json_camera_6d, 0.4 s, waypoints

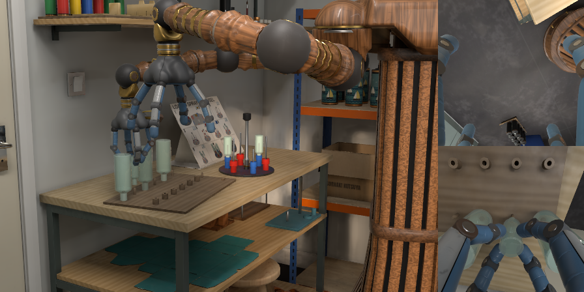R -290 45 1959, 4 98 20, -92 12 -38, 30, tips 0 -24 179, 25 0 179, 0 26 178, -25 0 179. L -128 -55 1506, 0 98 18, 27 -18 95, 195, tips 0 110 179, 110 0 179, 0 -110 179, -110 0 179. Base. Camera 1357, 0 -98 -18
{"right": {"position": [-0.290, 0.045, 1.959], "rotation": [0.401, 0.171, -0.900, -0.915, 0.120, -0.385], "gripper": 0.030, "thumb": [0.000, -0.024, 0.179], "index": [0.025, 0.000, 0.179], "middle": [0.000, 0.026, 0.178], "ring": [-0.025, 0.000, 0.179]}, "left": {"position": [-0.128, -0.055, 1.506], "rotation": [-0.962, -0.048, 0.268, 0.272, -0.177, 0.946], "gripper": 0.195, "thumb": [0.000, 0.110, 0.179], "index": [0.110, 0.000, 0.179], "middle": [0.000, -0.110, 0.179], "ring": [-0.110, 0.000, 0.179]}, "base": [0.000, 0.000, 0.000]}

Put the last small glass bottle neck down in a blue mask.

{"right": {"position": [-0.266, -0.025, 1.949], "rotation": [0.400, 0.172, -0.900, -0.915, 0.121, -0.384], "gripper": 0.016, "thumb": [0.000, -0.014, 0.174], "index": [0.010, 0.000, 0.171], "middle": [0.000, 0.012, 0.172], "ring": [-0.009, 0.000, 0.171]}, "left": {"position": [-0.127, -0.055, 1.506], "rotation": [-0.962, -0.049, 0.267, 0.272, -0.176, 0.946], "gripper": 0.195, "thumb": [0.000, 0.110, 0.179], "index": [0.110, 0.000, 0.179], "middle": [0.000, -0.110, 0.179], "ring": [-0.110, 0.000, 0.179]}, "base": [0.001, 0.000, 0.000]}
